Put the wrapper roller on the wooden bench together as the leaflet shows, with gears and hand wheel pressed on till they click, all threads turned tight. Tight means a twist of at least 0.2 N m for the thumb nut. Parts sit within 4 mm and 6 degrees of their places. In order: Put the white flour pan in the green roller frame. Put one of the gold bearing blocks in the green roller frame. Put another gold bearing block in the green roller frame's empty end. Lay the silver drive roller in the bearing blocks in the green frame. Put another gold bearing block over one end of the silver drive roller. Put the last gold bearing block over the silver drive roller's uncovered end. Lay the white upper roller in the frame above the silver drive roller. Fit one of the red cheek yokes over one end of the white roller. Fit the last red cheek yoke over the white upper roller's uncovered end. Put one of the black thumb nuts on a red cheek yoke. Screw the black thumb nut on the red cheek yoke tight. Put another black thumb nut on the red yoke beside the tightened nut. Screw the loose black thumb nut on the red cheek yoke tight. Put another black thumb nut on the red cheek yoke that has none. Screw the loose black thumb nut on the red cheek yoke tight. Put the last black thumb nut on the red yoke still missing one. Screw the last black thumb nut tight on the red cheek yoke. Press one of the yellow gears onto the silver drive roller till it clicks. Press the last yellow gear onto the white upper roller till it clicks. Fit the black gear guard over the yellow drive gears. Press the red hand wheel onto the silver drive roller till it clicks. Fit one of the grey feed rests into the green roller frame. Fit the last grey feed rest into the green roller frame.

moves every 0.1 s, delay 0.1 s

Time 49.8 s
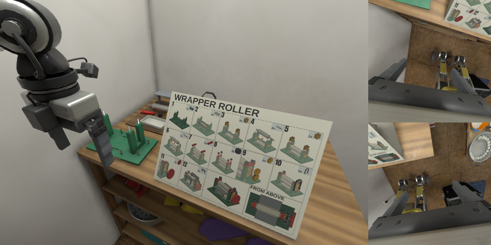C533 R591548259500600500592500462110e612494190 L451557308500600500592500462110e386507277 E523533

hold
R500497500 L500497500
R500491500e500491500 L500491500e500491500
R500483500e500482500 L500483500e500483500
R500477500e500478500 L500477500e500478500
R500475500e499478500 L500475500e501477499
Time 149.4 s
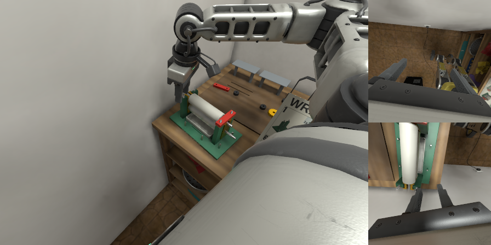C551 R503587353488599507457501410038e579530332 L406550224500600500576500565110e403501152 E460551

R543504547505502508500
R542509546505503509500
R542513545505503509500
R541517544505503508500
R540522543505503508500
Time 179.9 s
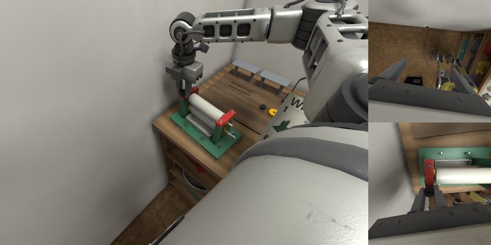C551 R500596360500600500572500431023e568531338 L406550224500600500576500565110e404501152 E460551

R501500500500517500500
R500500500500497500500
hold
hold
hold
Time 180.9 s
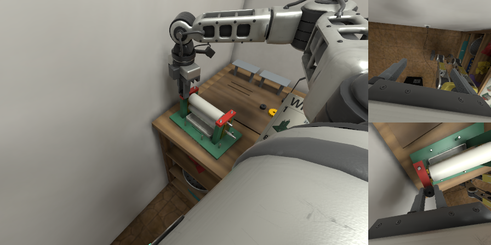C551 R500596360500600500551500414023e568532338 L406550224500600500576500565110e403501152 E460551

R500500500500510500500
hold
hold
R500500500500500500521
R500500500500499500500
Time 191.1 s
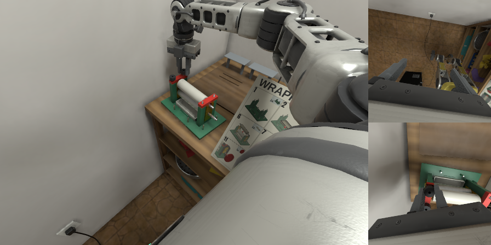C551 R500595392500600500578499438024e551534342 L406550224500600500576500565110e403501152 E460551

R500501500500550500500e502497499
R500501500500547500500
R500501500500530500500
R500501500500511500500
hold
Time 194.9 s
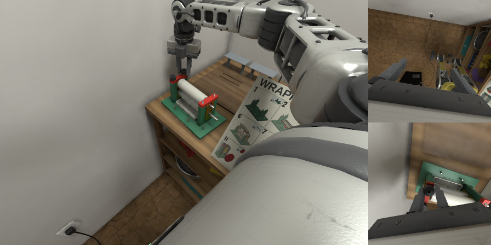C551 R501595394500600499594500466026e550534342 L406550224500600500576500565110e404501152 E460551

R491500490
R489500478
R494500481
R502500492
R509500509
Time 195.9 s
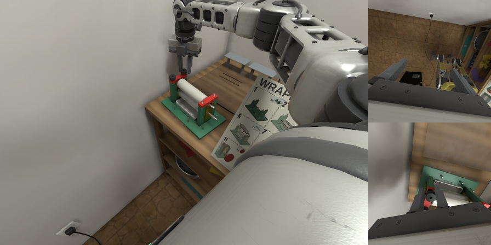C551 R501595394501600499594499466026e550534342 L406550224500600500576500565110e403501152 E460551

R494500480
R503500492
R509500510
R510500522
R506500520
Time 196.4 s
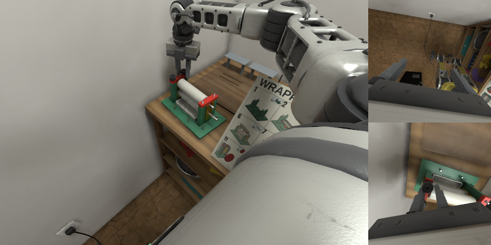C551 R500595391500600499594500466026e552534342 L406550224500600500576500565110e404501152 E460551

R498501508
R491500490e501496500
R489500478
R494499481
R502499492
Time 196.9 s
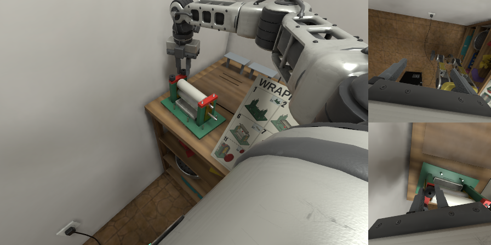C551 R499596389501600499594499466026e552533342 L406550224500600500576500565110e403501152 E460551

R509500510
R511501522
R506501519
R498501508
R491500490
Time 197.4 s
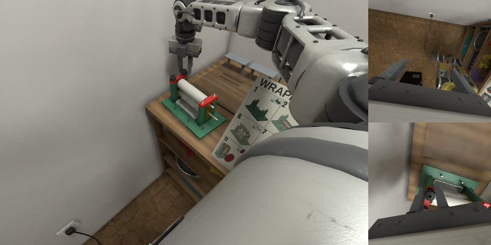C551 R501596394500600499594500466026e549533342 L406550224500600500576500565110e403501152 E460551

R489499478501500500500
R494499481
R502499492
R508500509
R510501522
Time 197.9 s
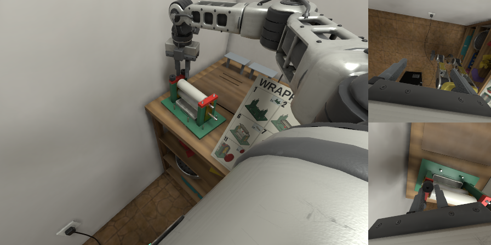C551 R499596389500600500594500466026e553533342 L406550224500600500576500565110e404501152 E460551

R506501520
R498501508
R491500490
R489499478
R490499482
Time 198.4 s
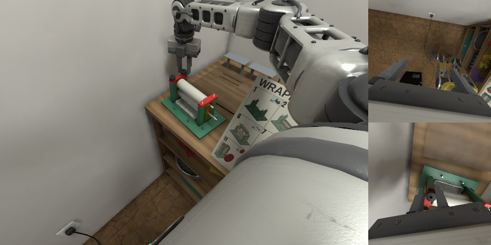C551 R500596392501600500594499466026e551533342 L406550224500600500576500565110e403501152 E460551

R494499492
hold
hold
R502500499
R506500500
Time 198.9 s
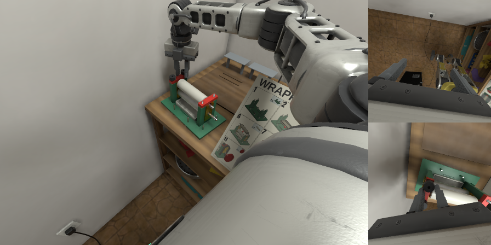C551 R498596388501600500594499466026e553533342 L406550224500600500576500565110e403501152 E460551

R510500511
R510500521
R506500519
R498501508
R491500491
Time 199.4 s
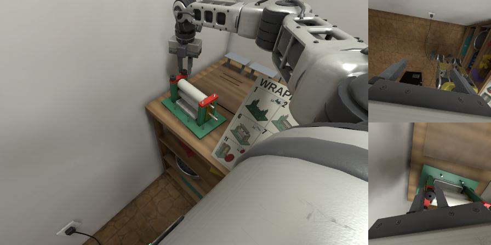C551 R501596394500600500594500466026e550534342 L406550224500600500576500565110e403501152 E460551

R489500478
R494500480
R503500492
R509500510
R510500522
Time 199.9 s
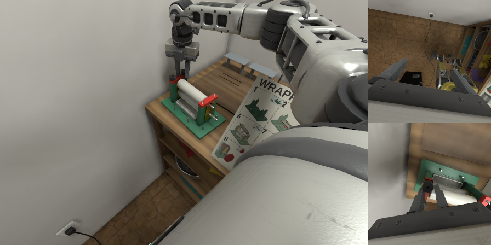C551 R500596389500600500594500466026e553534342 L406550224500600500576500565110e404501152 E460551

R506500519
R498501508
R491500491
R489500478
R494500480
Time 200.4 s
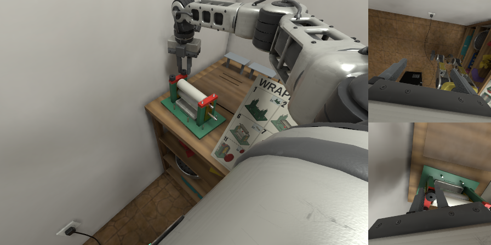C551 R500596392501600500594499466026e551534342 L406550224500600500576500565110e403501152 E460551

R502500492
R509500510
R511501522
R506501519
R498501507
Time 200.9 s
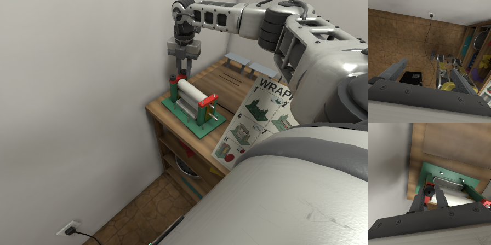C551 R501596394500600500594500466026e551534342 L406550224500600500576500565110e404501152 E460551

R491500490
R489499479
R494499480
R502500492
R509501509
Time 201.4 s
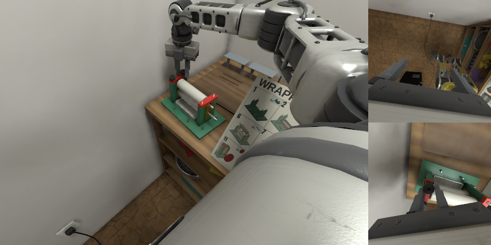C551 R499596388500600500594500466026e554534342 L406550224500600500576500565110e403501152 E460551

R511501522
R506500520
R498500508
R491500491
R489500478
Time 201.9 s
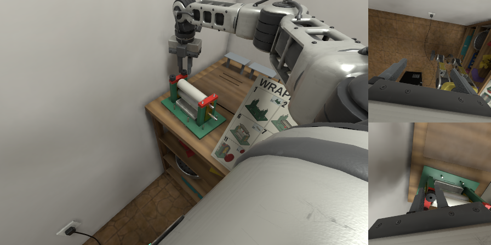C551 R501596394501600500594499466026e550534342 L406550224500600500576500565110e403501152 E460551

R494500480e513496498
R502500491
R509500510
R511500522
R506500520
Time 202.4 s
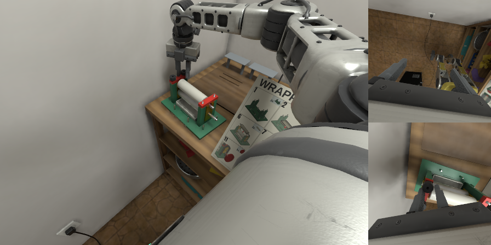C551 R500596391500600500594500466026e552534342 L406550224500600500576500565110e404501152 E460551

R498500508
R491500490
R489500479
R495500488
R501500501
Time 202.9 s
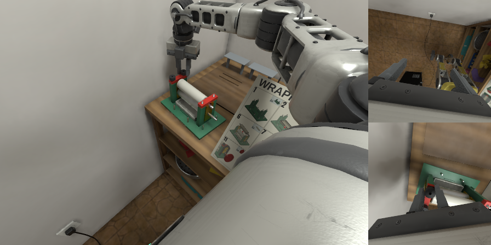C551 R499596390501600500594499466026e552534342 L406550224500600500576500565110e403501152 E460551

R503500505
hold
R501500501
hold
R500500500500500500491
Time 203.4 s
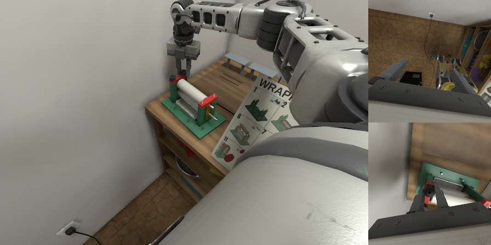C551 R500596391500600500594500466026e552534342 L406550224500600500576500565110e403501152 E460551

hold
hold
hold
R500501500500501500500
R500501500500508500490
R500501500500516500500
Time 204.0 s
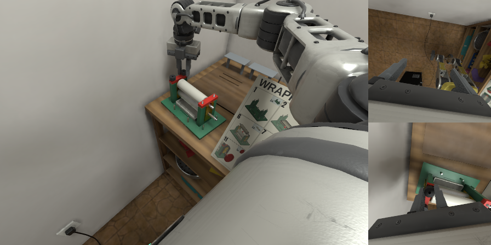C551 R500596392500600500592500461023e552534342 L406550224500600500576500565110e403501152 E460551

R500501500500519500500
R500500500500520500500
R500500500500521500500
R500500500500520500500
R500500500500515500500
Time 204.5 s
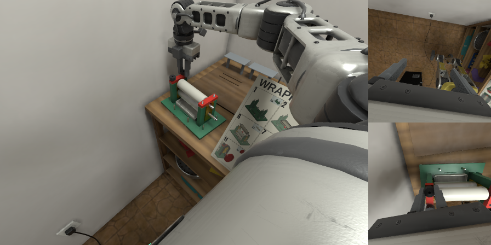C551 R500596391500600500573500432023e552534342 L406550224500600500576500565110e403501152 E460551

R500500500500510500500
R500500500500508500500
R500500500500508500500
R500500500500498500500
hold
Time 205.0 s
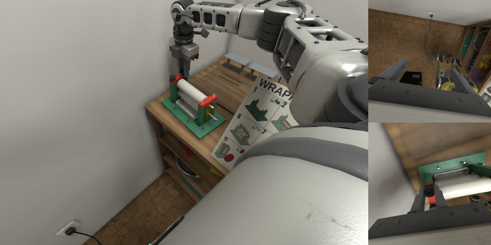C551 R500596391500600500566500425023e552534342 L406550224500600500576500565110e403501152 E460551

hold
R500500500500498500500
hold
R500500500500501500500
R500500500500507500500
R500500500500513500500
R500500500500516500500
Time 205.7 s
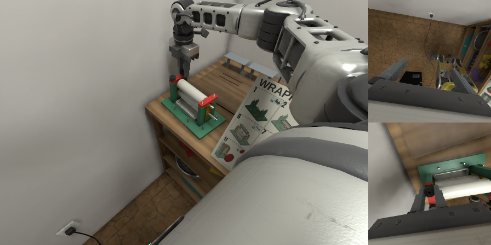C551 R500596391500600500563500422023e552534342 L406550224500600500576500565110e403501152 E460551

R500500500500513500500
hold
hold
R500500500500500500521
R500500500500498500500
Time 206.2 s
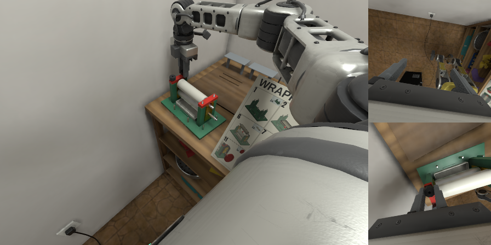C551 R500596391500600500553500415024e552534342 L406550224500600500576500565110e403501152 E460551

hold
R500498500
R500488500
R503478500
R519477501501501499500
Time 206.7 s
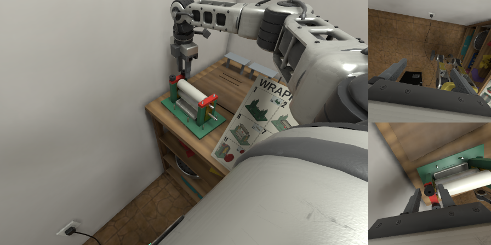C551 R500593391500600500555500416044e553532342 L406550224500600500576500565110e403501152 E460551

R538482503501501498500
R554491504501502497500
R561499504502502496500
R564503504502502495500
R564504504501502496500
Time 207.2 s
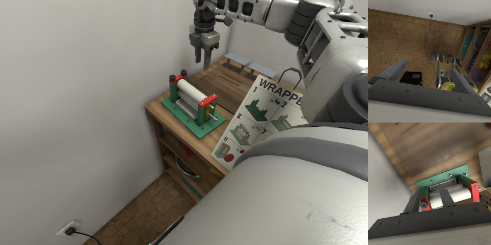C551 R525587393505600503552500415044e571530336 L406550224500600500576500565110e403501152 E460551

R565504504501503496500
R564504504502503496500
R564503504502502496500
R564503504502502496500
R564503505502502496500
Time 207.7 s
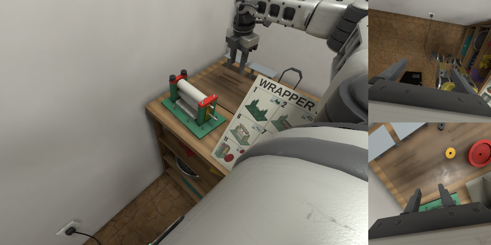C551 R560589395513599505548499412044e587530327 L406550224500600500576500565110e403501152 E460551

R565504505503502496500
R564505504503503496500
R562509504502503496500
R554523504502502496500
R544538503
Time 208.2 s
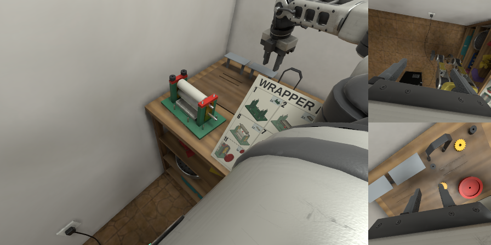C551 R594593398520598509544499410044e593530322 L406550224500600500576500565110e403501152 E460551

R527548502501501498500
R511550501
R502542500
R501536499
R503536503
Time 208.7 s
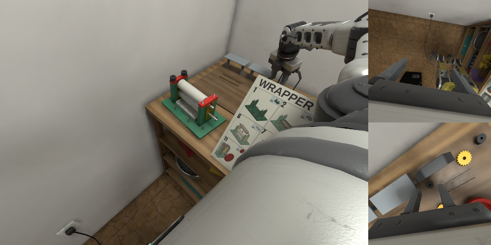C551 R605611400521597513543503410042e591534327 L406551224500600501576499565110e405501155 E460551

R503510507499500501500
R504510507
hold
hold
R500513501
